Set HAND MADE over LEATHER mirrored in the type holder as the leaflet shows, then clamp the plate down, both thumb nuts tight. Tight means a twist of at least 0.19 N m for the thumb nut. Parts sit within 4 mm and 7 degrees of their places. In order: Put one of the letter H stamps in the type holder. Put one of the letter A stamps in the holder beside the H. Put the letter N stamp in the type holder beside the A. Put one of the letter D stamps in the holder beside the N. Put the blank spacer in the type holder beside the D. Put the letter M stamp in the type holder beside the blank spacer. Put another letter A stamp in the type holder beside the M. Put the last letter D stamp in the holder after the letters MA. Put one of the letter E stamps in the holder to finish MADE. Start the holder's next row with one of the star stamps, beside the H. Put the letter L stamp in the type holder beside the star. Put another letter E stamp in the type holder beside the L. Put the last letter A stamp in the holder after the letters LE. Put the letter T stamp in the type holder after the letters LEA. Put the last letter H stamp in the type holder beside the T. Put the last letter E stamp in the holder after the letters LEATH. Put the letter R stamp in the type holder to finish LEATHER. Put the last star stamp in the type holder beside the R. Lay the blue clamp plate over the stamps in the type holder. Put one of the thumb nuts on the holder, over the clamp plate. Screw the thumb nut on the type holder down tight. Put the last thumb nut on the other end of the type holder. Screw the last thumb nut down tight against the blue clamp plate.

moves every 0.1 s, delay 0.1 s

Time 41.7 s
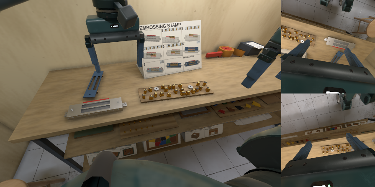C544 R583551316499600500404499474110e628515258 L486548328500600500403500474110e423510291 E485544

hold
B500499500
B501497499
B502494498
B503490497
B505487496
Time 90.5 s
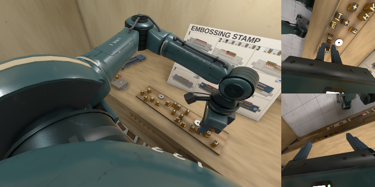C546 R610549193500600501435499576110e577513127 L555599300500600499550501587019e498534349 E549547

hold
L500504500
L500508500501500501500
L500510500
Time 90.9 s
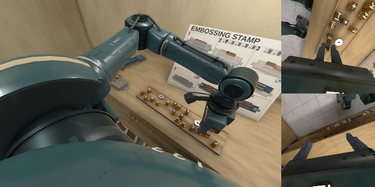C546 R610549193500600501434499576110e577513127 L555600300500600499551501586019e498534348 E549547

L500509500500500500500
L500507500
L500506500
L500504500
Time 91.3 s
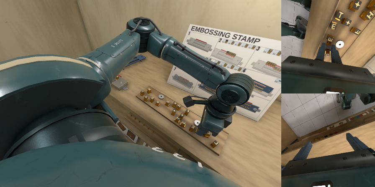C546 R610549193500600501434499576110e577513127 L555604300499600500551501586019e499536348 E549547

hold
hold
L500500500500500500481
hold
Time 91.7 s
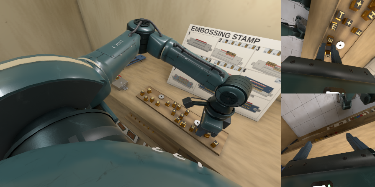C546 R610549193500600501435499576110e577513127 L555605299499600500551501586019e499537348 E549547

hold
hold
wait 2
L500496500
L500492500
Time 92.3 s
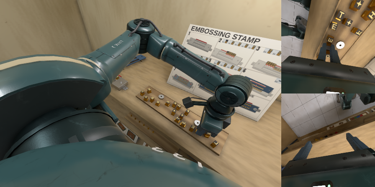C546 R610549193500600501435499576110e577513127 L555605299499600500551501586013e499537348 E549547

L500485500
L500480500
L499485497
L498494494
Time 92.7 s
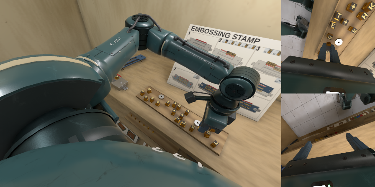C546 R610549193500600501435499576110e577513127 L555598299500600500551500586013e498534348 E549547

L498500493
L498501493
hold
hold
